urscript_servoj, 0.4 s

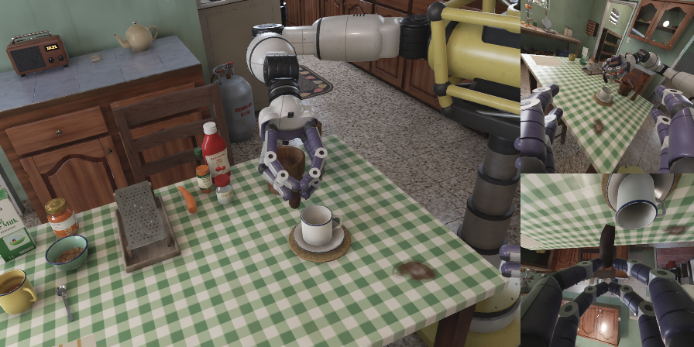R joints 89 57 -81 115 -95 40 93, 779 -152 215, 51 68 -53, -83 56 -9, 20, tips 30 -21 234, 29 24 234, -29 12 234, -29 -8 234. L joints 28 39 7 123 -77 76 -95, 617 266 298, 33 -92 -19, -87 -38 33, 202, tips 29 117 235, 29 -117 234, -29 -117 234, -29 117 234. Torso joints 468. Camera 1315 458 823, -48 -67 -57, -77 63 -10
servoj([1.5602, 0.9864, -1.4069, 2.0109, -1.6536, 0.6992, 1.6287]) # right
rq_move(230) # right
set_thumb([0.030, -0.021, 0.234]) # right
set_index([0.029, 0.024, 0.234]) # right
set_middle([-0.029, 0.012, 0.234]) # right
set_ring([-0.029, -0.008, 0.234]) # right
servoj([0.4825, 0.6737, 0.1249, 2.1466, -1.3365, 1.3181, -1.6584]) # left
rq_move(0) # left
set_thumb([0.029, 0.117, 0.235]) # left
set_index([0.029, -0.117, 0.234]) # left
set_middle([-0.029, -0.117, 0.234]) # left
set_ring([-0.029, 0.117, 0.234]) # left
set_torso([0.468])

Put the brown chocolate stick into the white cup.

servoj([1.5193, 1.0178, -1.4086, 2.1610, -1.9296, 0.6617, 2.0121]) # right
rq_move(249) # right
set_thumb([0.030, -0.014, 0.231]) # right
set_index([0.029, 0.013, 0.230]) # right
set_middle([-0.029, 0.000, 0.229]) # right
set_ring([-0.029, 0.004, 0.229]) # right
servoj([0.4772, 0.6727, 0.1254, 2.1466, -1.3371, 1.3186, -1.6631]) # left
set_torso([0.471])
